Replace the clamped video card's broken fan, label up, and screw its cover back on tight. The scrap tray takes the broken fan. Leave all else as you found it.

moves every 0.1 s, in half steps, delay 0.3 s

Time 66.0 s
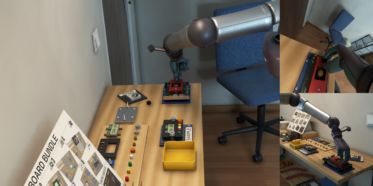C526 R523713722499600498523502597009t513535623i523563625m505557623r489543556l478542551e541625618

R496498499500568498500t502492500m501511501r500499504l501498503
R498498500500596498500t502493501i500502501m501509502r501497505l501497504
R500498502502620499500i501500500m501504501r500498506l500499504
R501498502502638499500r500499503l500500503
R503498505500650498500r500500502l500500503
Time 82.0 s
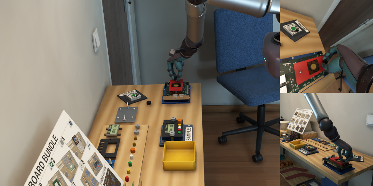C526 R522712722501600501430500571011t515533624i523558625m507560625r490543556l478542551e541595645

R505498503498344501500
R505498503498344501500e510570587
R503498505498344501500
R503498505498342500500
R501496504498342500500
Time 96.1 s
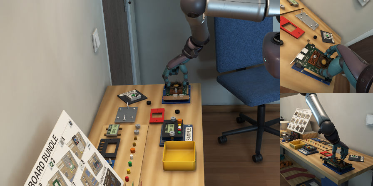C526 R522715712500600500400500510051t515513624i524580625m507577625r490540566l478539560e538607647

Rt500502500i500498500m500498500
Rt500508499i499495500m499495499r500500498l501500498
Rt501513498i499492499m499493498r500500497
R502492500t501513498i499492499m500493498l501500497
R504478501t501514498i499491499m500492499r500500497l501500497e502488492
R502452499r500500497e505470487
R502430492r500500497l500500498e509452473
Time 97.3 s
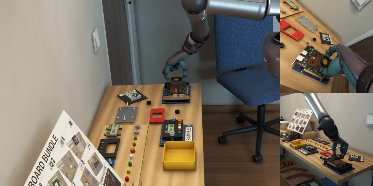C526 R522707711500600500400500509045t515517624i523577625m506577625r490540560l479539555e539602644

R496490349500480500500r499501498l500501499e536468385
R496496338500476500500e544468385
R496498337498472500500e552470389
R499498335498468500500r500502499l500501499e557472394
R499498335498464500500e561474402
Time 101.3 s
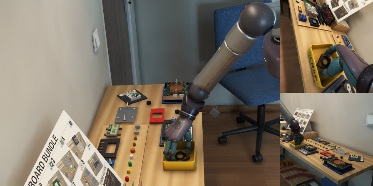C526 R516724583500600500423500436055t515512625i524582626m507582625r490543556l478542551e577602574

R502482500r500501503l500500503
R501460502r500500502l500500502
R501434502e516442510
R500412508e520420517
R498398516r500499501l501500501e520408528
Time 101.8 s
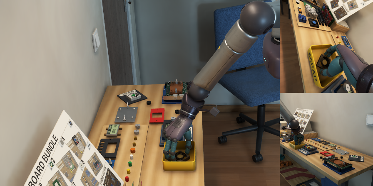C526 R516722583500600499423499436056t515511625i524582626m507582625r490542563l478540557e577601574

R491400537t500497500i500503500m500503500e509412537
R481414561r500499501e494430542
R472438592500502500500r500500501l500499501
R461464620500504498500r500500501
R455482641e426504560
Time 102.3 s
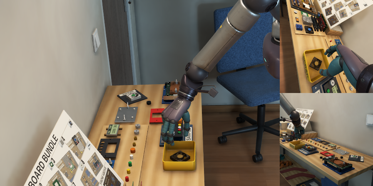C526 R515704587499600500423499436059t515510625i524584626m507584625r490540565l479540559e580585578

R450494655500504500500e416520566
R449498660500506500500e415530570
R449498660500508500500e415534580
R450498663500508500500e420534585
R451498661500508500500e424536591
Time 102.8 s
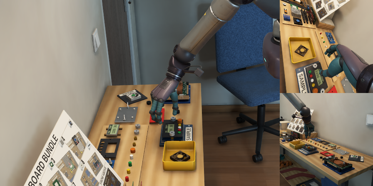C526 R506698613500600500422500438062t515508625i524585626m507585625r490540566l478539560e569581590

R450500663500508500500e429538596
R449498660500508500500e434540601
R448498662500508500500e439544607
R449498660500508502500e446546610
R448500662500508502500e453550616
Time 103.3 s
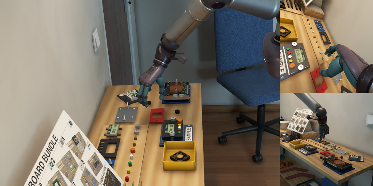C526 R494698646500600500418500442062t515508625i524585626m507585625r490540566l478539560e552588608

R449500660e462550621
R451502659500506500500e470556624
R453506653
R458520640502504500500
R463538617501504502500
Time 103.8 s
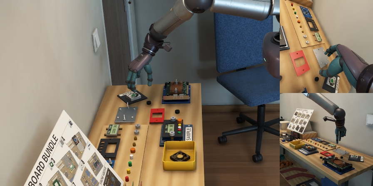C526 R483698680500600499415500447062t515508625i524585626m507585625r490540566l478539560e541598631

R473558586
R482572555
R491570529
R497554512
R501534504
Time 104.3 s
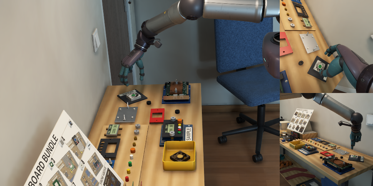C526 R475705705500600500414500449062t515508625i524585626m507585625r490540566l478539560e538612655

hold
hold
R502500499
hold
hold
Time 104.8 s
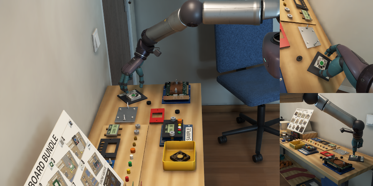C526 R474715708500600500414500449062t515508625i524585626m507585625r490540566l478539560e539620661

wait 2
R500506502
R495516503500502500500
R497532503
R498542501t500505500i500494500m500494500
R500540500t500501500i500499500m500499500
R500532500t500506500i499497500m500497500r500500499l500500499
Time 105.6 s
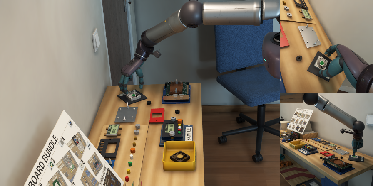C526 R473717708500600500414500450062t515508625i524585626m507585625r490540566l478539560e539621662

Ri500495500m500495500r499500500l501500500
R502508500i500495500m500495500r500500501
R502500500t500504500i500495500m500495500r500500501
Rt500504500i500496500m500496500
Ri500498499m500498499r500500499
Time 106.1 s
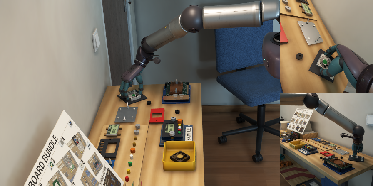C526 R473724708500600500413500450050t515514625i524579626m507579625r490540566l479539560e539627664

Rt501509499i500496499m500496499r500500497l500500498
R502494500t501515498i499494499m500494498l500500497
R502482500r500500497l501500497
R504462499t501515497i499491499m499492498r500500497l501501497
R506436499500502500500r500500497
R518420500500506500500r500500497l500500498
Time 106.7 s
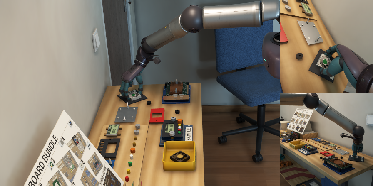C526 R473723708500600500413500450046t515516625i524577625m507577625r490540564l479539558e539627664

R539414501500514500500r500500497l500500498
R567428504498524500500e498422450
R598450505498534500500r500501497l500501498e501424445
R626472508500544500500e503434445
R648488509500554498500
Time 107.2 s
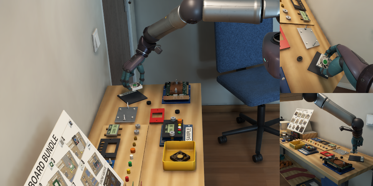C526 R476710709500600500411500454045t515516624i523576625m506576625r490540559l479539554e538617660

R656496511500556498500t500515498r499501499l500501499
R652498510499554498500
R632500507499546498500e508468485
R606502505500536498500m500493499r500501499l500501499e505482489
R575508504500526498500e500496490
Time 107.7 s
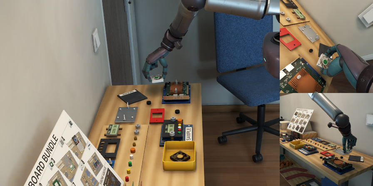C526 R503705711499600500401499487045t515516624i523576625m506576625r490541557l478541552e539602649

R545520503
R522528501500508500500
R510532500
R506524501
hold
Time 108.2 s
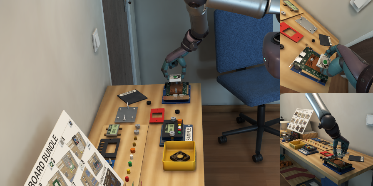C526 R521707712500600500400500509045t514516624i523576625m506576625r490542556l478542551e540598647

R502506500
hold
hold
hold
hold
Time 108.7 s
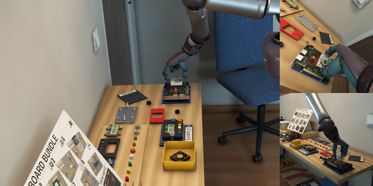C526 R522711712500600500400500510045t514516624i523576625m506576625r490542556l478542551e539601648

hold
R500504500
R498510500500502500500
R500518500
R500522500
R501520502500500500500
R502518500
R502514500
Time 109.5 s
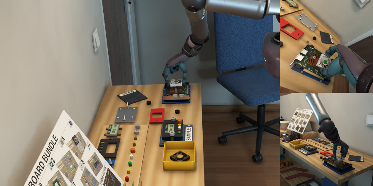C526 R521713712500600500401500510045t514516624i523576625m506576625r490542556l478542551e539602648

R502512500
R502508500
hold
hold
hold
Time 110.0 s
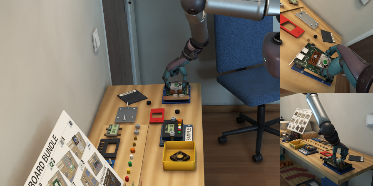C526 R521717712500600500401500510045t514516624i523576625m506576625r490542556l478542551e539605650

hold
R502498500t501508499i500496499m500496499
Rt500499500i500499500m500499500
R502496500t500498500i500502500m500502500
Rt500496500i500504500m500504500
Rt500496500i500505500m500505500
Rt500497500m500504500r500500501l500500501
Rt500499500r500500503l501498503
Ri500501500r500499504l501497504
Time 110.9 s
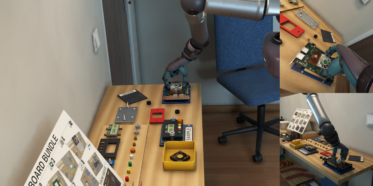C526 R521717712500600500401500510049t514513624i524577625m506578626r490542556l478542551e539605650

R502494500t501501500r500498507l500499503
R502482500r500499505l500499502
R500464498r500499504l500500502e504476484
R499444496r500500502e507462479
R494440482t500495500i500506500m500506500r500500502l501500502
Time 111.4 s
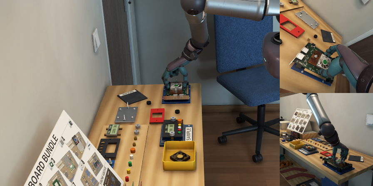C526 R521717712500600500401500510056t514511624i524582625m506582625r490541561l478540555e539605650

R484448465
R474468438t500494500i500506500m500506500r500500501l500500502
R458482410l500500502e515468421
R448492382500498500500e520472402
R438496364e526474391
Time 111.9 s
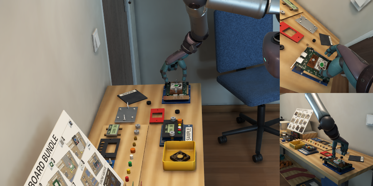C526 R520707709500600500401500510064t515508624i524586625m506586625r490540565l479539557e540598645

R436498355e533472391
R436500357500498500500e535476397
R441506368e531486413
R450518391e523502431
R464534419e510522451
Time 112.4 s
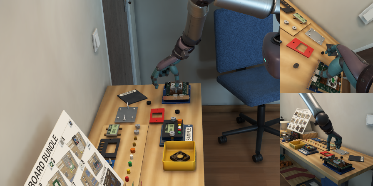C526 R509705686500600500400500510069t515505624i524589625m506589625r490540566l479539559e545591626

R478552447e497544468
R488556472e490552481
R495548488e488550491
R501532496
hold
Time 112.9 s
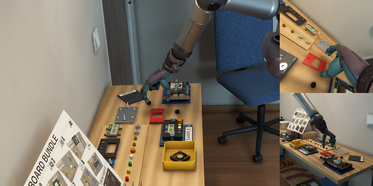C526 R499710664500600500400500509069t515505624i524589625m506589625r490540566l479539559e549592612

R504506501
hold
hold
hold
R501498502
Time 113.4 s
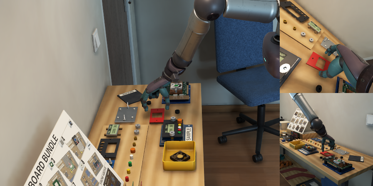C526 R498717662500600500400500509069t515505624i524589625m506589625r490540566l479539559e547599610

hold
hold
R501498504
hold
R501498502
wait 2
R501506502500498500500t500501500i500499500m500499500
R501516502
R501532502500496500500
R501542502t500505500i500495500m500494500
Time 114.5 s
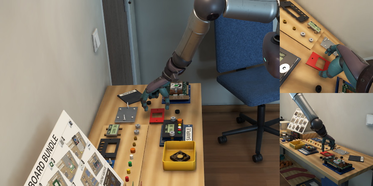C526 R498717663500600500400500509069t515505624i524589625m506589625r490540566l479539559e547599610

R501542502t500505500i500495500m500490500
R501532502t500505500i500495500m500495500
R502518500t500505500i500495500m500495500
Rt500500501i500495500
Rt500505500i500498500m500496499
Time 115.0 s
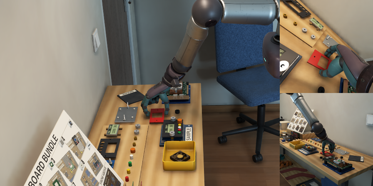C526 R498724663500600500400500507058t515509624i524584625m506581626r490540566l479539559e545604611

Rt501513499i500496500m500493499r500500497l500500498
Rt501519497i499494499m500492498l501500497
Rt501518498r500500497
R504494501t501518498i499491499m500489498r500500497l501501498
R504484501r500500497l500500498
R503460503l500500498e509466496
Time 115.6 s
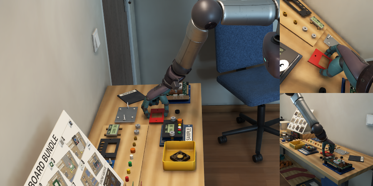C526 R498725663500600500400500507053t515512624i524581625m506580625r490540564l479539558e545606611

R504432507r500500497l500500498e515442499
R511412521e516426510
R521406542t500519497r500501497l500501498e514420526
R536420573498502500500e504438544
R550446601
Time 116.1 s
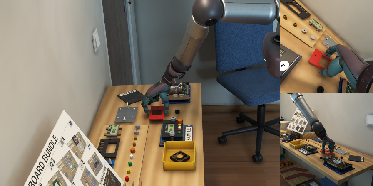C526 R498720663500600500400500507053t516512624i523580625m507579625r490540560l479540554e546602611

R562470626r500501499l500501499
R570486643500502500500e468512597
R573494647e468524605
R572498645500504500500r499501499l500500499e472532606
R563500629
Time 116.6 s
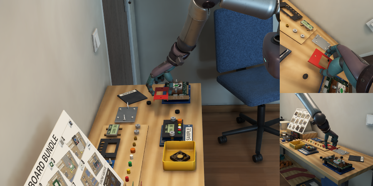C526 R505706678500600500400500507053t515512624i523580625m507579625r490541557l478541552e546591621

R553500605
R538504573
R525510543
R513518522
R504524507
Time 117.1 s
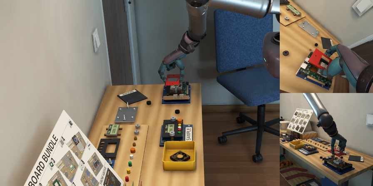C526 R518705706500600500400500509053t515512624i523580625m507579625r490542556l478542551e541596642

R503522503
R502514500
hold
hold
hold
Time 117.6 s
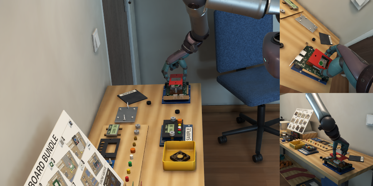C526 R521709712500600500400500509053t515512624i523580625m507579625r490542556l478542551e540599648

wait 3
R502500499
hold
hold
R502506500
R500512502500498500500
R500518502
R501522502
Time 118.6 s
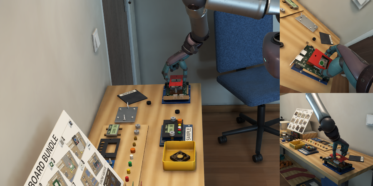C526 R521710712500600500400500509053t515512624i523580625m507579625r490542556l478542551e540600648

R502520500e495524503
R502518500
R502514500
R502512500
hold
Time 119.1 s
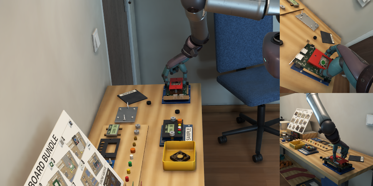C526 R521714712500600500400500508053t515512624i523580625m507579625r490542556l478542551e539603649

hold
hold
R502500500
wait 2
Rt500509499i500496500m500495499
R502498500t500501500i500500501m500499500
Rt500498500i500502500m500502500
Rt500496500i500504500m500504500
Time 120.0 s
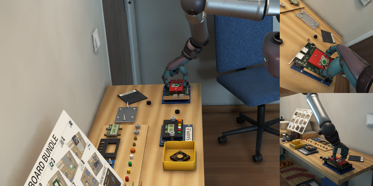C526 R521716712500600500400500508053t515512624i523580625m507580625r490542556l478542551e539605650

Rt500495500i500506499m500506500r500499502l500499501
Rt500497500i500504500r500498506l501497503
Rt500499500r500500505l501498505
Rt500501500r500500503
R502492500r500500502
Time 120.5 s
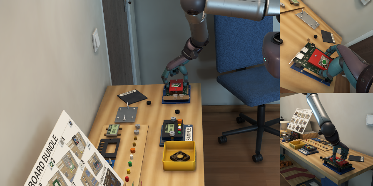C526 R521716712500600500400500508063t515507624i524585625m507585625r490541557l478541551e539605650

R502482500r500500502l500500502
R502466499500498500500r500500502
R501450496500496502500r500500502
R500446490500482502500t500513500i500488500m500488500r500499503l501500503
R501454480500462500500
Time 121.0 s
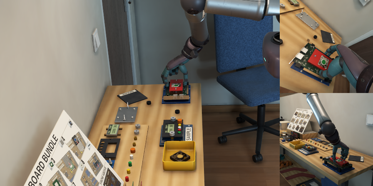C526 R521714712500600500400500508064t515507624i524586625m507586625r490541563l478539557e539605650

R501470463500434500500t500512500i500488500m500488500e501498502
R499484446500404500500t500509500e497518505
R500494426500382500500t500502500i500495500m500494500e493530496
R499498409500368500500t500502500i500496500
R499500393498362500500i500499500m500499500
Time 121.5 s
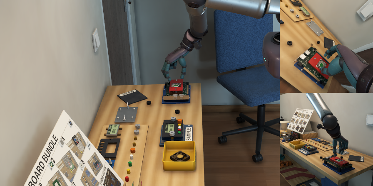C526 R521706708500600500401500483038t515520624i524573626m507574626r490540566l479539560e540599649

R498500382498360500500t501507499i500496499m500497499r500500499l500500499
R498500382498360500500t500503499i500498499r500501500e497532429
R498500390498358500500t501508498i500495499m499494498r500500498l500500498e499536419
R498508407498366500500t500501500i500500501m500499500r500500501l500500501
R500522424498378500500t500506499i500498500m500498500r500500498l500500499
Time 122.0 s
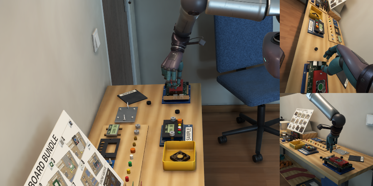C526 R520705688500600501456500410027t515526624i524568625m507568625r490540566l479539559e539604644

R500540442498402500500t499496501i500502500m500503501r500500501l500500501
R501556461500430500500i500502500
R501558478500456500500
R502548490t500498501
R503532497
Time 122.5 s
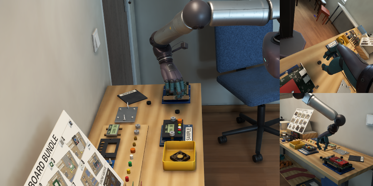C526 R519709670500600500542500409023t515529623i524566625m506566625r490540565l478539559e539612629

hold
hold
hold
hold
hold
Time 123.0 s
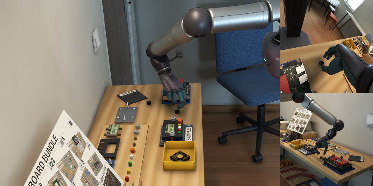C526 R519718668500600500554500416028t515525625i524568625m506568625r490540566l478539559e539618627

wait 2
R500506500
R499514498
R499526498
R500536500t500506500i500495500m500495500
R502534500i500490500m500490500
R501526502t500506500i500495500m500496500
R502514500500500500500t500505500i500495500m500495500
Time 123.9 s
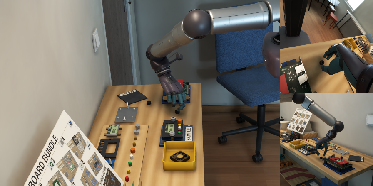C526 R519720668500600500554500416027t515526625i524568625m506568625r490540566l478539559e539620627

Rt500502499i500499500m500499500
Rt501506498i499496499m500497499r500500499l501500499
Rt501510497i499495498m500496498r500500497l501500497
Rt501510497
R501500502t501511497i499494498m500495498r500500497
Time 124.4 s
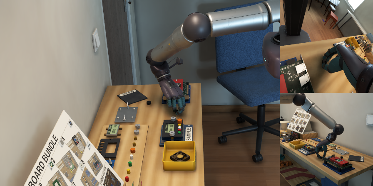C526 R519725668500600500554500416014t515532625i524561626m506560625r490540566l478539559e539623628

R501494502r500500497l501501498
R501482502l501501498
R501460502500498500500r500500497l501501498
R503434503500494500500l500500498
R504414509500478500500r500501497l500500498
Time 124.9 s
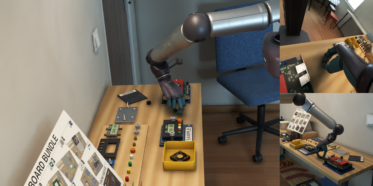C526 R519725668500600500554500416011t515533624i524560625m506560625r490540561l479540556e539623628

R504404519500456500500e509460471
R502412533500424500500r500501498l500501498
R503434548500394500500
R503458564500372498500
R505480580500360498500r500501499l500501499
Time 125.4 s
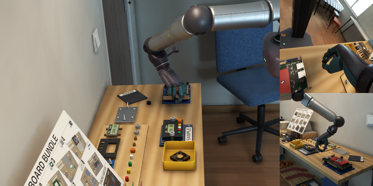C526 R519710670499600500566500425011t515533624i524560625m506560625r490541558l479540553e539616625

R504492592500354498500
R505498596500352498500
R505498590502354499500r499501499
R505498580502356500500e532494428
R505498565502370500500
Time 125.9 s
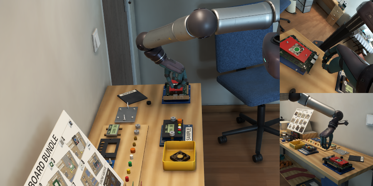C526 R519703684499600499600501509011t515533624i524560625m506560625r490542556l478542551e542616617

R504498550502392499500
R504500536504422499500
R503504521504454501500
R503510511502478500500
R503518505
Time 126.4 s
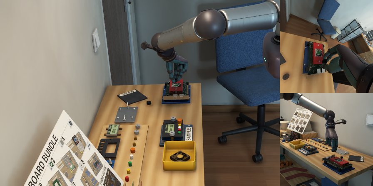C526 R520703699500600499553501585011t515533624i524560625m506560625r490542556l478542551e547614605

R503518503
hold
R502504500500500502500
hold
hold
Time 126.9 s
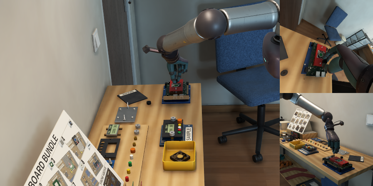C526 R520705700501600500540500592011t515533624i524560625m506560625r490542556l478542551e548613604

hold
hold
hold
hold
R501500502
R503500505
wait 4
